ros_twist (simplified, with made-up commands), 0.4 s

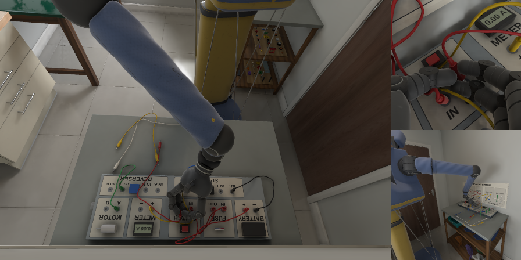R 863 -454 52, 54 -48 -69, -76 -63 -15, 0, tips 0 -10 160, 15 11 162, -15 2 158. Base. Camera 961 -482 793, -49 17 -86, 21 97 8

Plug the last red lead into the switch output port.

twist: {linear: {x: 0.002, y: 0.001, z: -0.002}, angular: {x: 0.00, y: 0.00, z: 0.00}}
gripper: {position: 0.000}
thumb: {thumb_x: 0.000, thumb_y: 0.010, thumb_z: -0.007}
index: {index_x: 0.000, index_y: -0.008, index_z: -0.005}
middle: {middle_x: 0.000, middle_y: -0.008, middle_z: -0.006}
cmd_vel: {linear: {x: 0.000, y: 0.000}, angular: {z: 0.000}}
